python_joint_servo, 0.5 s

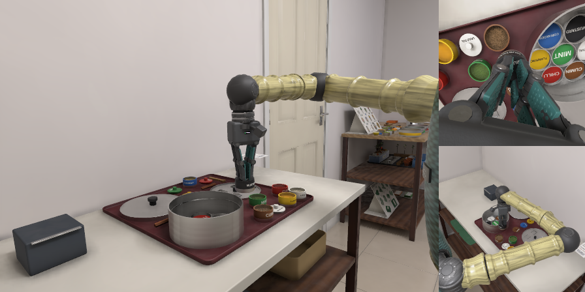R joints 100 42 86 120 98 89 -55, 616 -83 143, 0 -1 -100, 73 68 -1, 9. Torso joints 586. Base. Camera 324 672 361, 43 -89 -17, -90 -43 -4
arm.servo_j([1.749, 0.729, 1.493, 2.088, 1.704, 1.550, -0.968])
arm.gripper.move(0.009)
torso.move(0.586)
base.move(0.000, 0.000, 0.000)

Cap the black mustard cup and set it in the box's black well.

arm.servo_j([1.747, 0.481, 1.507, 1.936, 1.719, 1.537, -0.874])
arm.gripper.move(0.000)
